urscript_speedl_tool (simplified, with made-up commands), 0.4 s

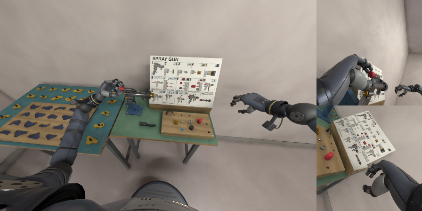R 419 422 369, 4 91 41, -51 -33 79, 30, tips 15 24 125, 24 69 126, 6 69 125, -10 40 66, -22 39 59. L -194 346 429, 100 -1 -10, -7 62 -78, 24, tips 16 -27 124, 23 -66 125, 5 -66 125, -10 -41 61, -22 -40 55. Base. Camera 1394, 0 74 67, 100 0 0

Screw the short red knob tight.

right: speedl(in_tool([0.000, 0.000, 0.000, 0.00, 0.00, 0.00]), a=5)
right: rq_move(175)
right: set_thumb([0.000, 0.000, 0.000])
right: set_index([0.000, 0.000, 0.000])
right: set_middle([0.000, 0.000, 0.000])
right: set_ring([0.000, 0.000, 0.000])
right: set_little([0.000, 0.000, 0.000])
left: speedl(in_tool([0.002, -0.001, 0.006, -0.01, 0.02, -2.16]), a=5)
left: rq_move(218)
left: set_thumb([-0.002, -0.011, 0.000])
left: set_index([0.000, 0.017, 0.000])
left: set_middle([0.003, 0.010, 0.000])
left: set_ring([0.000, 0.002, 0.013])
left: set_little([0.000, 0.002, 0.010])
set_base([0.000, 0.000, 0.000])
